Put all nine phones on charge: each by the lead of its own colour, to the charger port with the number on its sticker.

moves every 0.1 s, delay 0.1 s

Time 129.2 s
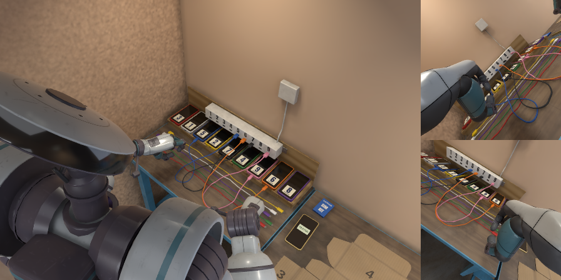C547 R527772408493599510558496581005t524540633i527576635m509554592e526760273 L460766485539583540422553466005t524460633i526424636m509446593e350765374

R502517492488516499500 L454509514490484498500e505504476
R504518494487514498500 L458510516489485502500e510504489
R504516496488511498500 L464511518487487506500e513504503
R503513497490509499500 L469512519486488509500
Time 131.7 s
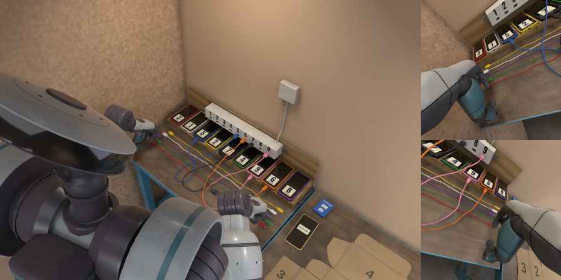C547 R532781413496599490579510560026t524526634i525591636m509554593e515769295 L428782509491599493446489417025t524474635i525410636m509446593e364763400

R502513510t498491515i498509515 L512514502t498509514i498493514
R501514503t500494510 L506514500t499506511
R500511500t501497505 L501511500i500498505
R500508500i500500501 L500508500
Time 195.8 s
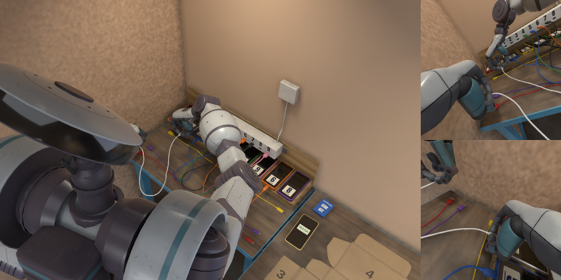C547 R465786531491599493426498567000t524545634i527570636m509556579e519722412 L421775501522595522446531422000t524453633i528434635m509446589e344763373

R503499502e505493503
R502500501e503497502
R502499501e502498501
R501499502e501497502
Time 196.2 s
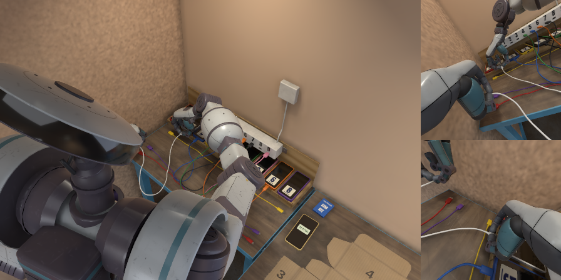C547 R466786532491599493426498567000t524545634i527570636m509556579e520719413 L421775501522595522446531422000t524453633i528434635m509446589e344763373

R500500502e501495503
R499502502e501494503
R499501502e500494503
R501500502e501496502
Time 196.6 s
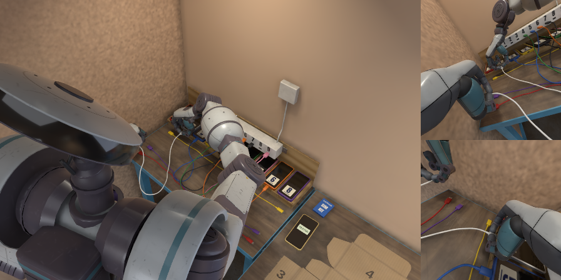C547 R466786532491599493426498567000t524545634i527570636m509556579e521717414 L421775501522595522446531422000t524453633i528434635m509446589e344763373

R502499501
R504498500
hold
R503499501
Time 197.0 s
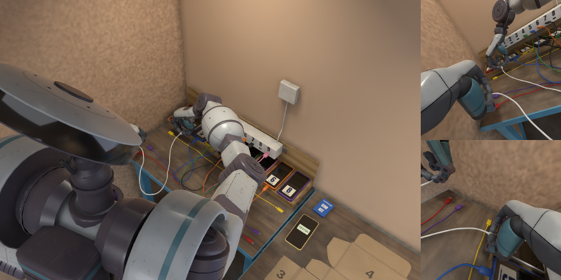C547 R466785532491599493426498567000t524545634i527570636m509556579e522717414 L421775501522595522446531422000t524453633i528434635m509446589e344763373

R502501503
R502502504
R503501505e499493504
R505500505e501491505
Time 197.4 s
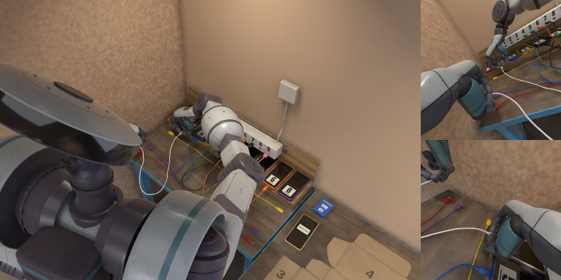C547 R466786533491599493426498567000t525545634i527570636m509556579e521716415 L421775501522595522446531422000t524453633i528434635m509446589e344763373

R506500506e501491505
R507500506e501492505
R508500506e501491505
R508500506
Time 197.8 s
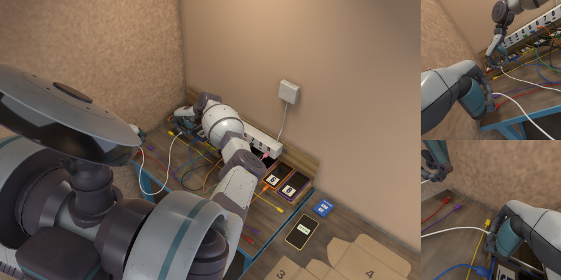C547 R467786534491599493426498567000t527544634i528570636m509556579e522714416 L421775501522595522446531422000t524453633i528434635m509446589e344763373

L501501501
hold
hold
hold
R502500501t500512493i502488493
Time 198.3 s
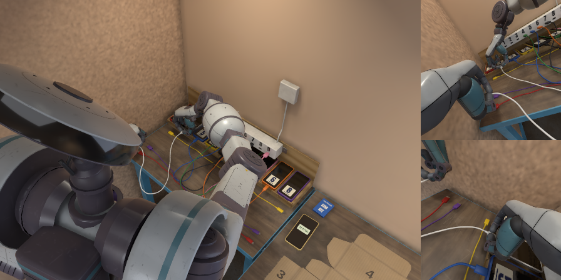C547 R468786534491599493426498567000t528544634i528569636m509556579e522712417 L421775501522595522446531422000t524453633i528434635m509446589e344763373

R500500500t500499500i500499500
R499500500i500501500
R500498500
R499487497501500500500t500499500i500502500
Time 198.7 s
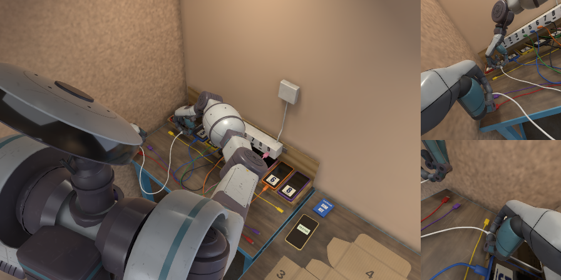C547 R467786534491599493426498567000t528543634i527570636m509556579e522712417 L422775501522595522446531422000t524453633i528434635m509446589e344763373

R498475494503500499500t500498500i500502500
R502472488509500497500t499495500i499506500m500499502
R506477481514500496500t498497500m500499507
R509483476517500495500m500498509 L501500499500500501500
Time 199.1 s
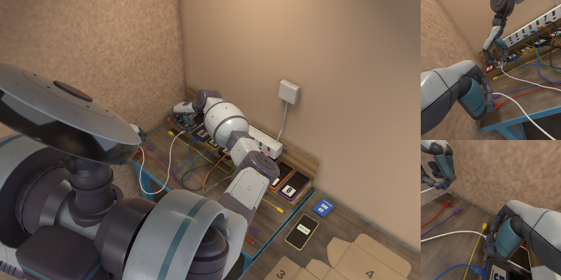C547 R467777531494600502426494567005t527540634i527574636m509555580e531713413 L421775501522595522446531422000t524453633i528434635m509446589e344763373

R508484476518500495500t498500499m500499509e545508467 L503499500
R508486477518500495500m500500506 L514496500496500501500
R509487477518500495500i500500499m500500504 L527493500491500502500
R512488474518500495500 L540489502488500503500
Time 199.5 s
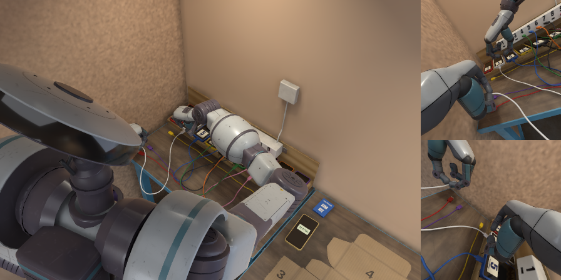C547 R471770522502596528425483563005t525540633i526577636m509554591e550717399 L425775500521596518446527421000t524453633i528434635m509446589e345763375

R516488471519502496500 L549488502486501503500e537504546
R522490465518504498500 L550487504488507503500e533499550
R528493459515506499500 L545488506492513503500e524493551
R533496456510509502500 L535490509496517503500e514489546
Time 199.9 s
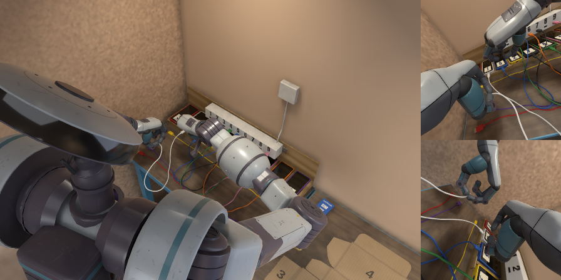C547 R478764509507585552426470560005t525540633i526577635m509554592e562726380 L445770501517598500439511421000t524453633i528434635m509446589e359764393

R534501456506511505500t499501500 L527493510499518502500
R537504457503512506500 L521494510501518501500
R538505457501512507500 L518496509502518501500
R538505457501511508500 L516496509503519501500
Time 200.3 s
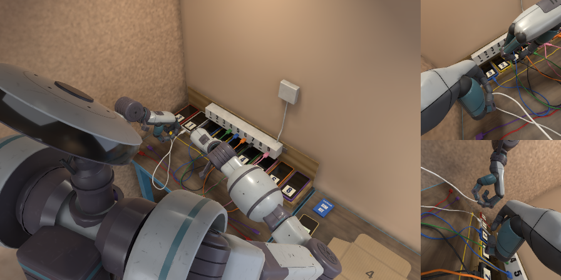C547 R492764490509581558438460567005t524540633i526577635m509554592e568737352 L456767505513599495421507440000t524453632i528434635m509446589e363759410

R538506456501511508500 L515497510503519500500
R538506456501512507500 L513497510503518500500
R538505457501512507500 L513497509503518500500
R538506457501512507500 L512497509503518500500
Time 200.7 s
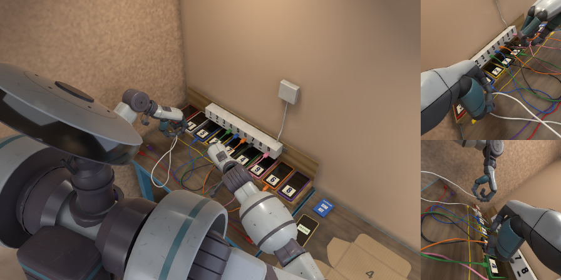C547 R507765472509581558454452575004t524541633i526577635m509554592e570742325 L463766509511599497407509464000t524453632i528434635m509446589e365754421

R538506456501512507500 L512497509503518500500
R537506456501512507500 L512498509504518500500
R538506456501513507500 L512497509504518500500
R538507456500513508500 L512497509503518500500
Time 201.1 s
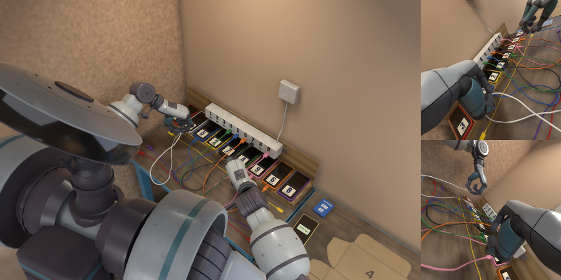C547 R523766453509581558473446580004t524541633i526577635m509554592e568742298 L468765513510599500401510491000t524453632i528434635m509446589e368748431

R536507457499514508500 L512497510503518501500
R531507464497515507500 L513498510504518501500
R525509471494517507500e475506470 L513498509504518500500
R519509478492517507500e475510483 L512497509503518500500
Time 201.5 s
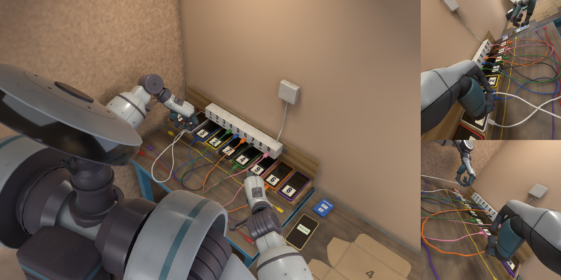C547 R536768437510583555495446584004t524541633i526577635m509554592e561740275 L473764517510600503402509518000t524453632i528434635m509446589e374742440

R515510482490517507500e475514492 L512498510503518501500
R512510486490517506500e476517500 L513498511503518501500
R510511488489517506500e478519506 L514501511503518502500
R508510490489516506500 L515502513502518502500
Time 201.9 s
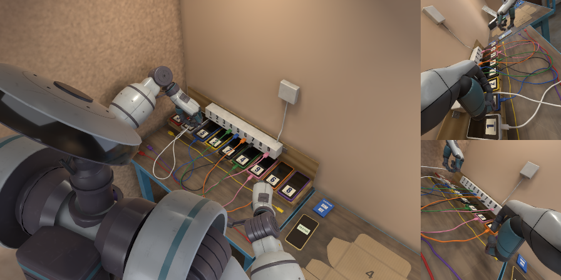C547 R542771429513590541521457588004t524541633i526577635m509554592e552744270 L478763521510599505411507544000t524453632i528434635m509446589e383735449

R507509492489516506500 L517504515500517503500
R507509493488516506500 L519512518497512505500
R506509493488516507500 L520518519494507507500
R506509494488515507500 L516516516495503506500
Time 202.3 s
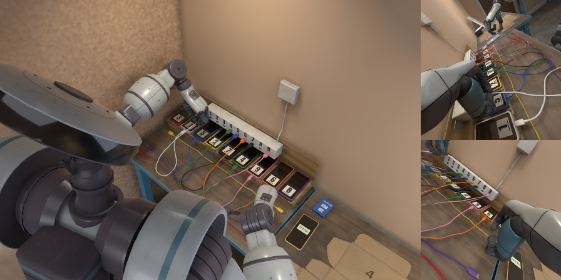C547 R545774425512596524544473586004t524541633i526577635m509554592e544752276 L486767527505600501422504562000t524453632i528434635m509446589e397725458

R505509494488515506500 L512508511
R505508494488515506500 L505504505
R504509493489515506500
R504509494489515506500
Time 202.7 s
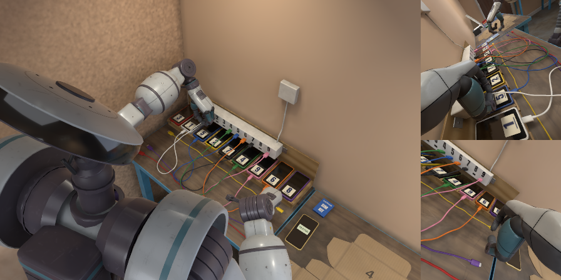C547 R548778422505600507564492576004t524541633i526577635m509554592e537759285 L490771531501600497423503564000t524453632i528434635m509446589e409717462

R505509494488515506500
R505508495490512505500
R504506497492509504500
R501504498495505502500 L500500500
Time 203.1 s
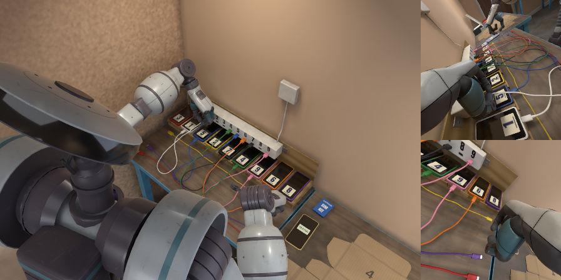C547 R549781419498600493578506562004t524541633i526577635m509554592e532763295 L490771531501600498423502564000t524453632i528434635m509446589e409717462

hold
hold
hold
hold
hold
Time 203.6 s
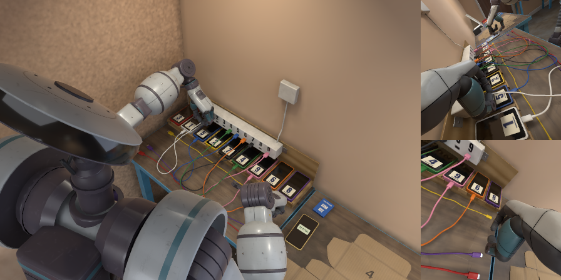C547 R549781418496599490580509560004t524541633i526577635m509554592e532764298 L490771531501600498423502564000t524453632i528434635m509446589e409717462

hold
L501500500
L503500501
L504500501
L503500502
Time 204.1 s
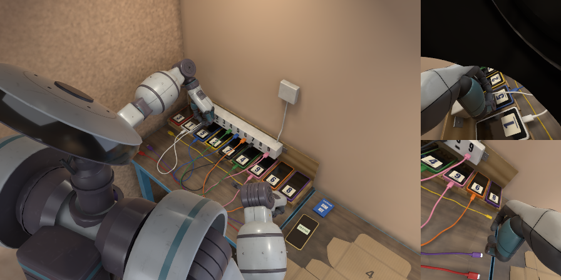C547 R549781418496599490580509560004t524541633i526577635m509554592e532764298 L490771531501600498423502564000t524453632i528434635m509446589e409716462

L503501502
L502501501
L501500500
L500498501
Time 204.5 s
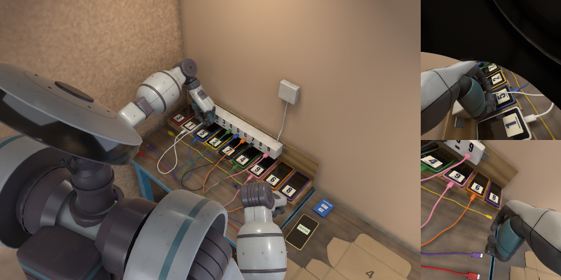C547 R549782418496599490580509560004t524541633i526577635m509554592e532764298 L491771532501600498423502564000t524453632i528434635m509446589e411715463

L499497502
L499498502
L500500501
L502501500
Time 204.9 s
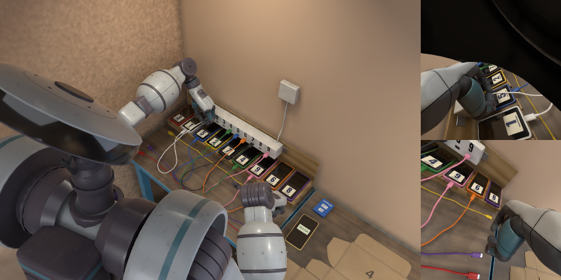C547 R549782418496599490580509560004t524541633i526577635m509554592e532764298 L491771533501600498423502564000t524453632i528434635m509446589e411715463

L502502499
L502502500
hold
L501499502
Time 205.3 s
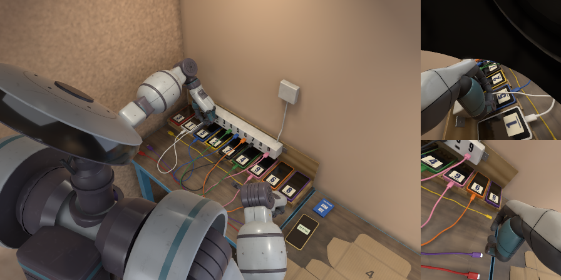C547 R549782418496599490580509560004t524541633i526577635m509554592e532764298 L492771532501600498423502564000t524453632i528434635m509446589e412715463

L502499503500502500500
L505499503500504500500
R501500501 L506499502500506500500
L506499501500507500500
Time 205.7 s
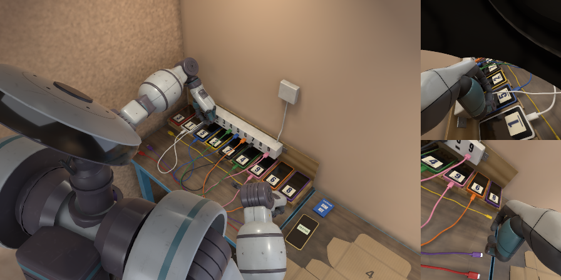C547 R549781418496599490580509560004t524541633i526577635m509554592e532764298 L492771533502600498425503567000t525453632i528434635m509446589e414713464

hold
L504500501
hold
hold
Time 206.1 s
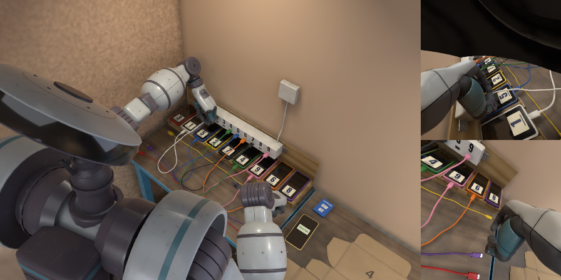C547 R549781418496599490580509560004t524541633i526577635m509554592e532764299 L493771533502600498429503570000t526453632i528434635m509446589e417710464

L505499503501501500500
L507499505
L508499506500502500500
L508499506500502500500
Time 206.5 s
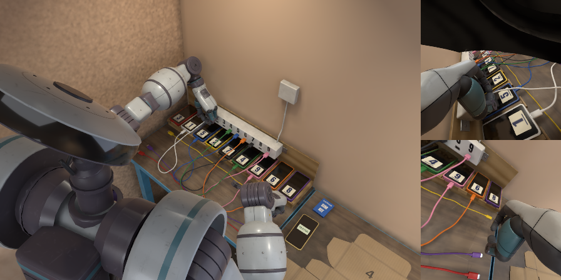C547 R549781418496599490580509560004t524541633i526577635m509554592e532764299 L494771533502600498430502571000t527453632i528434635m509446588e418709465

Lt498496499i501504498
Li501505498
Lt497495498i501506497m500500499
hold
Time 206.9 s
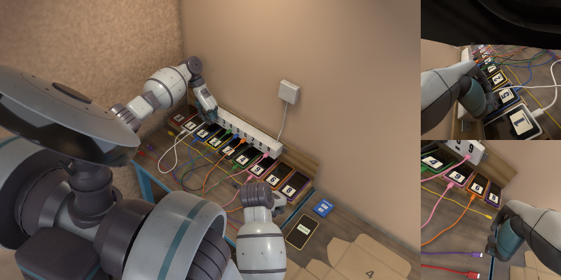C547 R549781418497599490580509560004t524541633i526577635m509554592e532764299 L494771534502600499431502572000t528453633i528433636m509446588e420708465

hold
L503500503i501505497
L500500500t497500499i500499498m500500502
L500500500t496505500i499493499m500500503
L500498500t496507501i498491500
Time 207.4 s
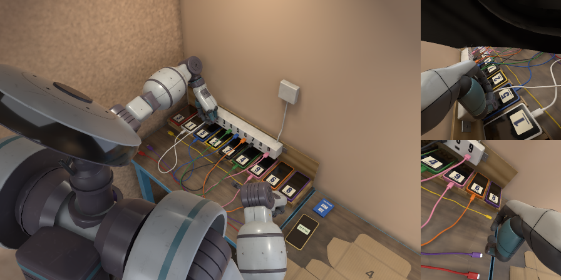C547 R550781418496599490580509560004t524541633i526577635m509554592e532764299 L494771533502600499431502572000t528453633i528433635m509446588e418709465

L498488497500499500500t496507501i498492501m500500503
L495479494500497499500t497506501m500500503
L488481491502492497500t499503500i500499500
L483490486503486495500t501500500
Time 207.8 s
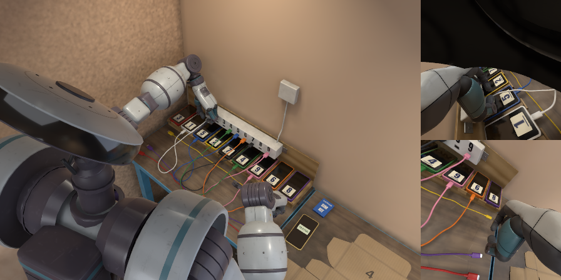C547 R550782418496599490580509560004t524541633i526577635m509554592e532764299 L494766532502600499429502571005t524460633i526424635m509446592e414712464

L479499483504483494500t501499500
L480499484504483493500
L481501485503483494500t500499500
L481502485503482494500
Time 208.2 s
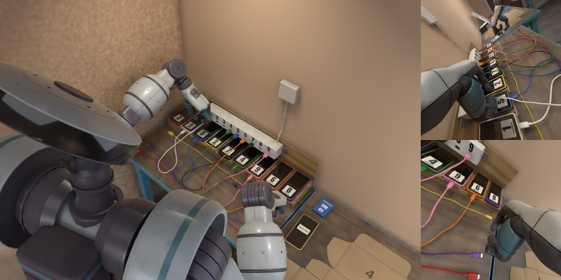C547 R549781418496599490580509560004t524541633i526577635m509554592e532764299 L486763526509599507416504554005t524461633i526423635m509446593e394729455

L480503486502481494500
L480503487502481494500
L480503489501482495500
L480504490500482495500
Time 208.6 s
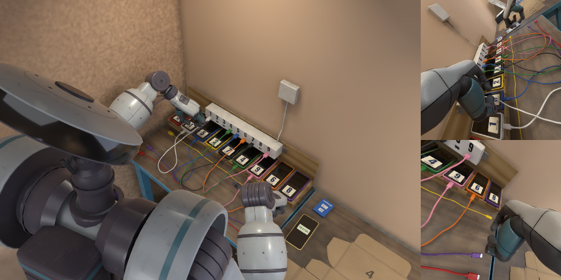C547 R550781418496599490580509560004t524541633i526577635m509554592e532764299 L478764521515598513405510529005t524460633i526423635m509446593e378741443

L480504491499482496500
L480504492499482496500
L480503493499481496500
L479504493498481496500e486516469
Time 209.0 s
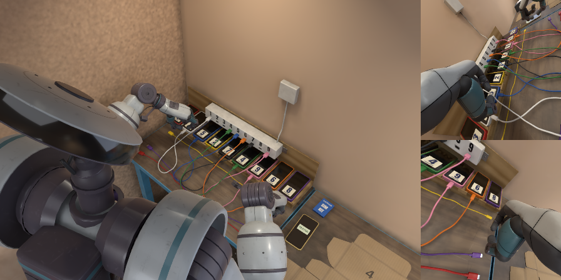C547 R550781418496599490580509560004t524541633i526577635m509554592e532764299 L470765517517597517401516503005t524460633i526423635m509446593e367749430

L480505494497482497500
L480505496497482498500
L480506497497481498500
L480506498497481499500
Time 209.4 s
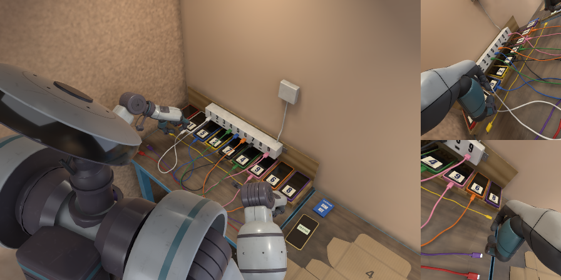C547 R550781418496599490580509560004t524541633i526577635m509554592e532764299 L461767515516597517405520475005t524460633i526423635m509446593e362755418

L480507498496482500500
L481508500495482501500
L481510504495482503500e507509487
L481512506494482504500e510507492
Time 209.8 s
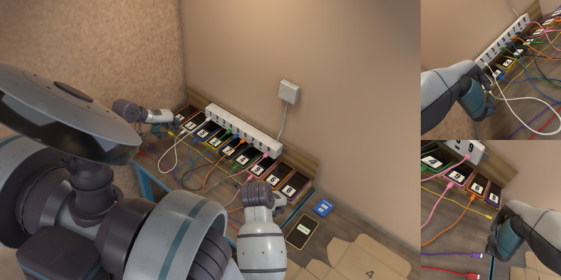C547 R550781418496599490580509560004t524541633i526577635m509554592e532764299 L452770514513598515416519449005t524460633i526423635m509446593e360759409

L482513509493483506500e511503499
L484513511492485508500e512500507
L485515514492485509500
L485516514492486509500
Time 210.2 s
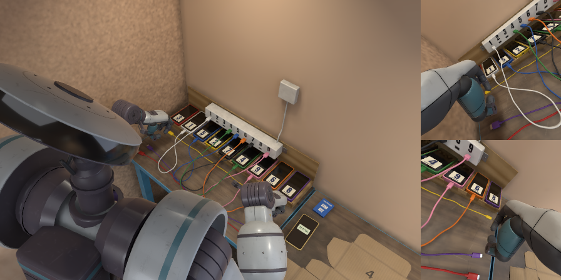C547 R550781418496599490580509560004t524541633i526577635m509554592e532764299 L443775517503600506431507428005t524460633i526423635m509446593e365761408

L488512512493489508500
L491509509494492506500
L495506505497495504500
hold
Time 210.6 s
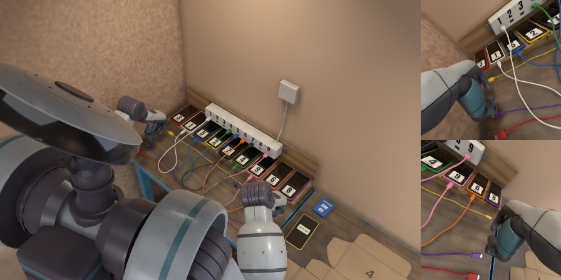C547 R550781418496599490580509560004t524541633i526577635m509554592e532764299 L438781522492600495444491418005t524460633i526423635m509446593e369759413

hold
hold
hold
R499498503t500496500i499504500 L503498500t500504500i500496500
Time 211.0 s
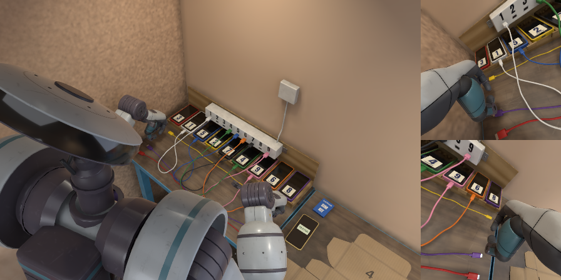C547 R550781418496599490580509560004t524541633i526577635m509554592e532764299 L437782522491599494446490417005t524460633i526423635m509446593e370759414

R498496507t500492500i499507500 L506496500t500507500i499493500
R498494510t500489502i499510500 L509494500t500510501i499490500
R497493512t500489502i499510500 L511494500t500511501i499490500
R496492514t500489502i498510502 L514492500t499511502i498490502
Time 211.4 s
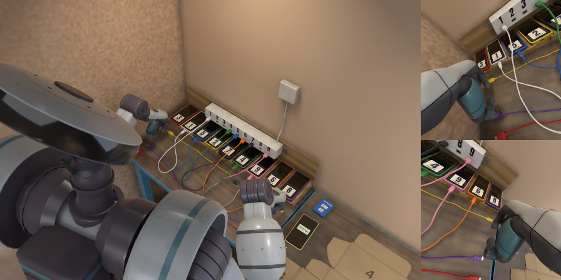C547 R549779421496599490580509560018t524531634i525585635m509554592e532765302 L440780522491599494445490417017t524468634i526415635m509446593e371759415

R495491516t497489508i497510508 L515491500t497511508i497490508
R496493517t496489513i497509512 L514496500t496511513i497493511
R497496516t498491514i497510516 L513502501t498509514i498490515
R497504511t501492510i499509511 L508508501t500508511i499491511
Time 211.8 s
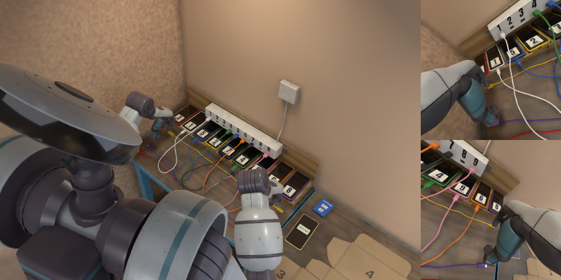C547 R547776428496599490580509560039t521517645i522599646m509554592e532766310 L446778522491599494445490417038t521483645i522402646m509446593e375759417

R499510506t502489506i500510505 L504511501t503511506i500489506
R501513502t503488503i501510501 L501513501t503512502i500490501
R502513501t502489501i500511500e501499493 L501512501500500500500t502511501i500489500
R502514501t501489500i500510500 L501512501t501511500i500489500
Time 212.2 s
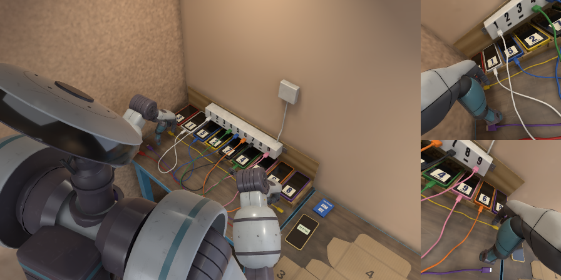C547 R547780431496599490580509560060t523503654i521613655m509554592e530766312 L448782523490599494445490417059t524496653i521387655m509446593e377759416

R502514501t498489499i500510499 L501513501t498511500i500491500
R501513501t497491499i500508499 L501513501t497509499i500493499
R500510501t498495499 L500510501
R500508501i500501500 L500507500
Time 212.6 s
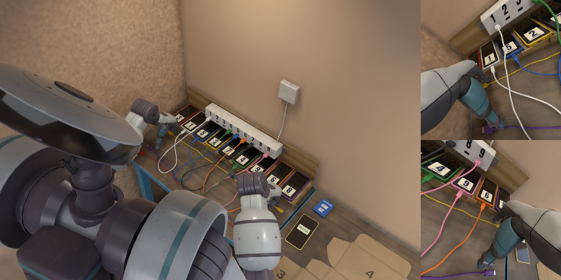C547 R548786431496599490580509560080t522490653i521626654m509554592e530766311 L448787523490599494445489417078t522509653i521375654m509446593e377760415

R500507500 L500506500t500501500i500499500
R500506500 L501505500
R499504499 L499504498
R491503494 L492503492
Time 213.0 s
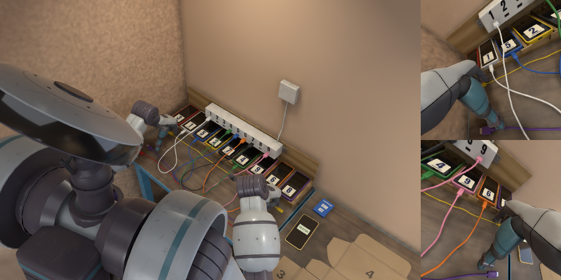C547 R548789431497599490580509560080t521489653i521626654m509554592e529766310 L448790523490599494445490417081t521511653i521373654m509446593e377760415

R481503488 L484502485
R473502484 L479501479
R471502483 L477501478
R473501485i501496501 L479501480i501503501
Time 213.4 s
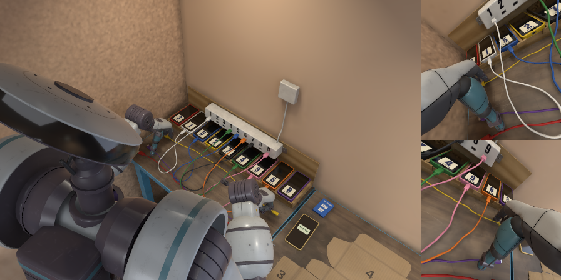C547 R540789426497600491580508560082t521489653i521629653m509554592e526767305 L442790517491599495445491417081t521511653i521372653m509446593e372762409

R478502488e492501489 L482500483i501504501
R487502493i501495502e497500494 L490500490
R495502497 L496501496i500503501
Ri501494502
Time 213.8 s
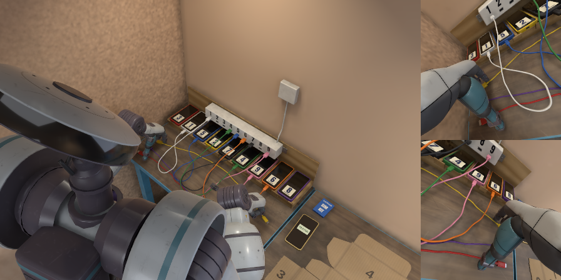C547 R532789422498600491580507560082t521490653i521629653m509554592e522767300 L436790511491599495445491417080t521511653i522374654m509446593e365763402

hold
Rt500504501i501498501 L500501501t500497500i500506501
R499499500t500508501i500496502 L500498501t500494501i500508501
R500495501t500510501i500493502 L501495501t500491500i500511500
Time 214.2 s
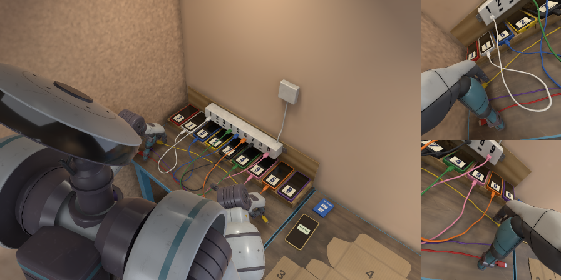C547 R532789422497600491580508560079t521492653i521629653m509554592e522767301 L436790511491599495445491417077t522508653i521376654m509446593e365763402

R502494501500501501500t500511500i500490502 L501494503500498500500t500490500i500511500
R503494501501503499500t500510500i500491500 L501493504501497499500t500490500i500510500
R504496500502504498500t500509500i500494499 L501496503502496498500t500490500i500510500
R504498499502505498500t500508499i500496498 L500498503502495498500t500490499i500511494
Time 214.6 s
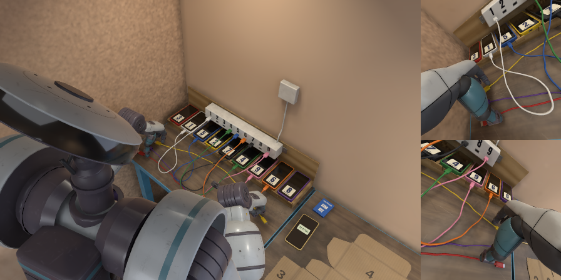C547 R533787423498600492581507558058t521505654i521614656m509554592e522768302 L436787512492600495448492415057t522496653i522391655m509446593e365763403

R505500499502506498500t501509494i500495499 L500500504502494498500t500490494i501510488
R505501499502506498500t502510488i500493500 L501500505503494498500t501490488i502509484
R505501499503506498500t502509484i500491495 L501501504503494498500t502490484i503508487
R505501499503506497500t501506487i501490490 L500502503503494498500t502493487i502509493
